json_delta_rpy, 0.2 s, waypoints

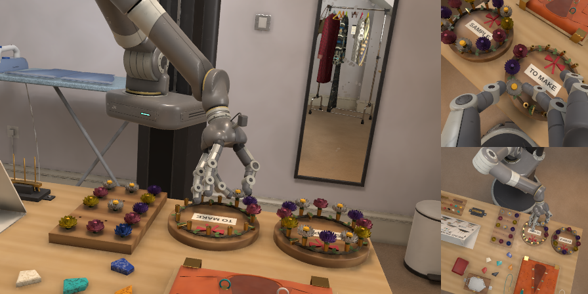R 289 477 72, 32 53 -79, 87 -50 2, 29, tips 0 -28 175, 30 94 176, 0 24 178, -30 94 176. Camera 1175 916 453, -84 -47 -28, -50 86 8

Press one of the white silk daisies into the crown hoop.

{"arm": {"position": {"x": 0.0, "y": 0.1, "z": -4.7}, "grip": 0.09, "thumb": {"thumb_x": 0.0, "thumb_y": 15.5, "thumb_z": -5.0}, "index": {"index_x": 0.0, "index_y": -0.1, "index_z": 0.1}, "middle": {"middle_x": 0.0, "middle_y": -23.5, "middle_z": -9.0}, "ring": {"ring_x": 0.0, "ring_y": 1.0, "ring_z": 0.0}}}
